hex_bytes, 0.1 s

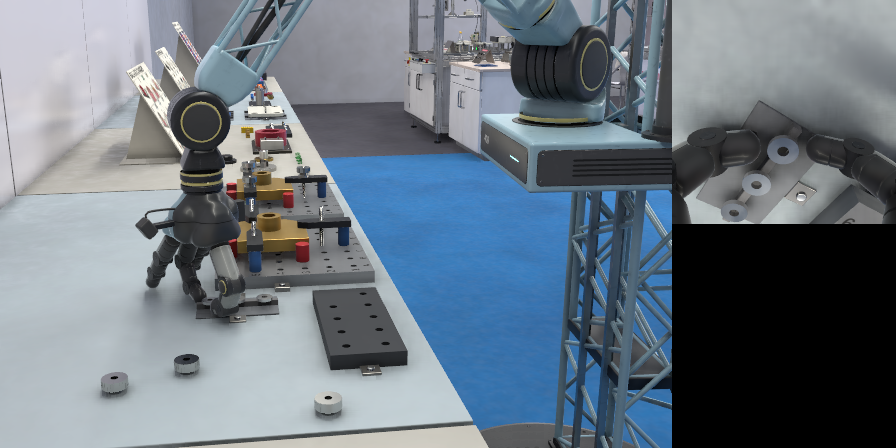R -192 420 1075, 0 100 0, -61 0 79, 34, tips 0 -30 158, 30 125 157, 0 27 160, -30 124 157. Base. Camera 427, 0 27 96, 100 1 0

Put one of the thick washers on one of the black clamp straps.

800800800800800800D1B80081F7FF8008008008007DE7FC800800800800800800
